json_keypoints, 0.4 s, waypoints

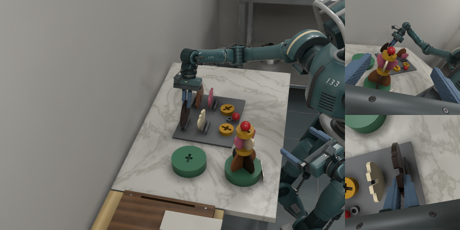R 554 -284 119, 21 29 -93, 81 -59 0, 8. L 360 256 318, 27 -96 -7, -94 -28 18, 110. Base. Camera 930 1029 1206, -18 -75 -64, -96 29 -7
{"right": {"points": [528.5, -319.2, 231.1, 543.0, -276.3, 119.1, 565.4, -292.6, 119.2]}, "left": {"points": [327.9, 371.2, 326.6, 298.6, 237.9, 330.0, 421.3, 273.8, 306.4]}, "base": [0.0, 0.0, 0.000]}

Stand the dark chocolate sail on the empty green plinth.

{"right": {"points": [574.1, -175.5, 257.9, 586.8, -132.3, 145.9, 608.0, -146.2, 145.9]}, "left": {"points": [328.0, 371.5, 326.4, 298.7, 238.2, 329.8, 421.5, 274.0, 306.2]}}
